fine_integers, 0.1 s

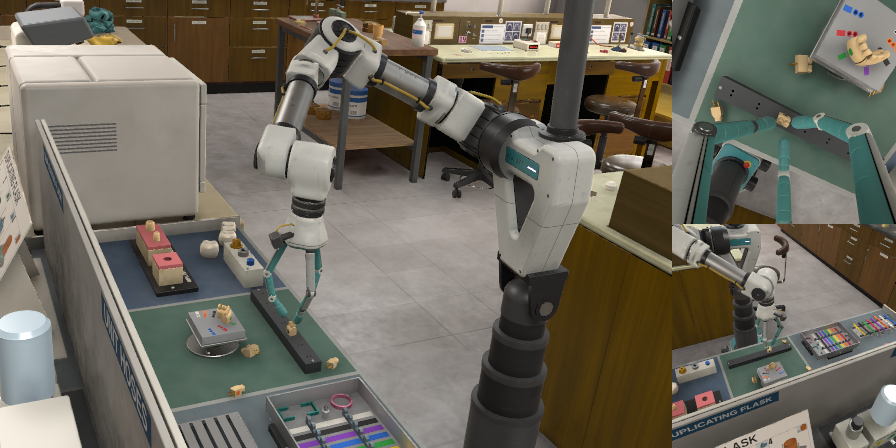R 530 16 64, 6 1 -100, 7 -100 0, 23, tips 0 -18 199, 16 9 200, -16 9 199. Base. Camera 925 1221 784, -33 -86 -39, -94 33 8
52969,1629,6428,-31348,-1105,-998,2293,0,-1796,19934,1552,877,19953,-1551,875,19918,0,0,0

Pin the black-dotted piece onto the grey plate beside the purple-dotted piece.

53204,1594,6415,-30365,7432,-429,2313,0,-1818,19939,1567,894,19961,-1531,945,19931,24,-17,3
